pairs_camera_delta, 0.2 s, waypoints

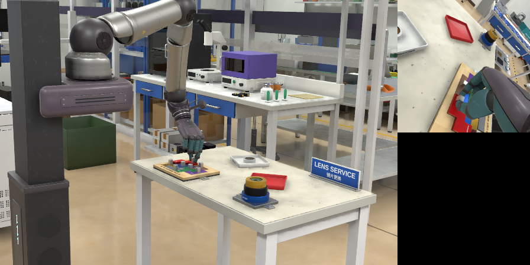R -17 88 1953, -5 98 21, 56 20 -80, 2, tips 15 34 124, 16 57 126, 7 45 63, -10 42 57, -22 42 51. Base. Camera 544, 2 -98 -22

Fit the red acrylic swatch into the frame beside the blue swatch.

position x=+0 y=+6 z=+1 rotation rx=+0.2 ry=-0.1 rz=-0.4 grip=-2 thumb thumb_x=+1 thumb_y=+8 thumb_z=-2 index index_x=+1 index_y=-7 index_z=-3 middle middle_x=+0 middle_y=+0 middle_z=+0 ring ring_x=+0 ring_y=+0 ring_z=+0 little little_x=+0 little_y=+0 little_z=+0 | base forward=+0 left=+0 turn_left=+0.0
